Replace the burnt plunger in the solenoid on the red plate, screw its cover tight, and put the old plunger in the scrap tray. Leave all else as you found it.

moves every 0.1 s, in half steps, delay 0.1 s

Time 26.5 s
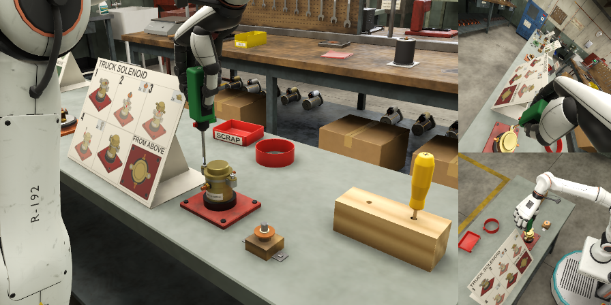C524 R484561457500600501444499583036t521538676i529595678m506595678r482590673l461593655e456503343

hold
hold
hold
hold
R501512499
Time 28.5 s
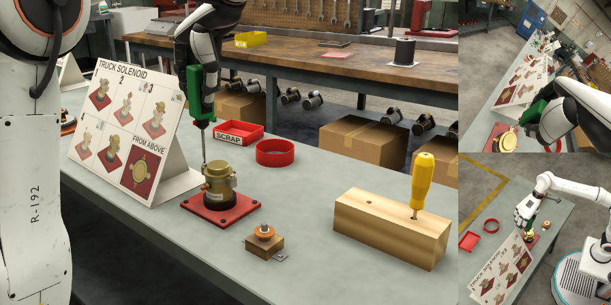C524 R484560457500600502444498583036t521538676i529595678m506595678r482590673l461593655e456504343

R501514499
hold
hold
R501512499
Rt503529491
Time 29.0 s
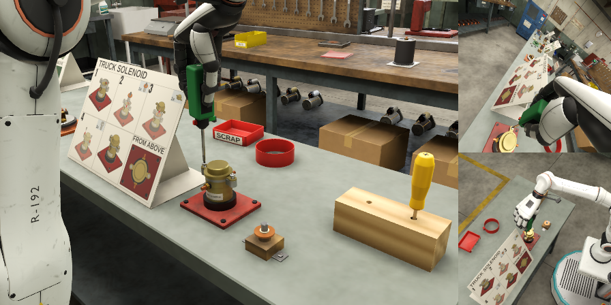C524 R484560457500600502444498583036t521538676i529595678m506595678r482590673l461593655e456504343

hold
hold
R501514499
hold
hold
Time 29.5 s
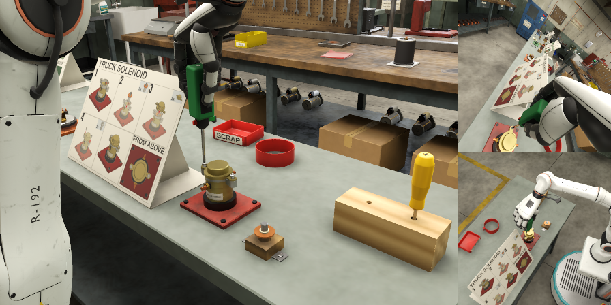C524 R484560457500600502444498583036t522538676i529595678m506595678r482590673l461593655e456504343

hold
R500504497
R500492497
R501480499
R504468496
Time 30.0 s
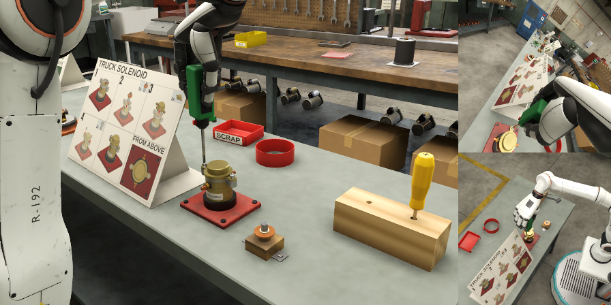C524 R484559457500600501444499583036t522538676i529595678m506595678r482590673l461593655e456504343

R512460484
R526460470
R550474451500498500500
R569492436
R585500437500496500500
